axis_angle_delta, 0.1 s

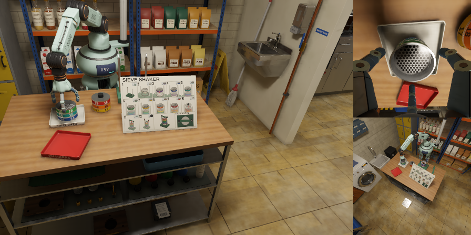R 498 -387 95, 0 0 -100, 75 66 0, 124, tips 0 -70 147, 60 35 146, -61 35 147. Base. Camera 1791 -581 879, -66 49 -57, 55 83 8

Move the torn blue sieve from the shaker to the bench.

position: 0.0 0.8 1.8; rotation: 0.64 0.77 -0.02 0.2; gripper: 12.4; thumb: 0.0 -0.1 0.0; index: 0.0 0.0 0.1; middle: -0.1 0.0 0.0
base: 0.0 0.0 0.0
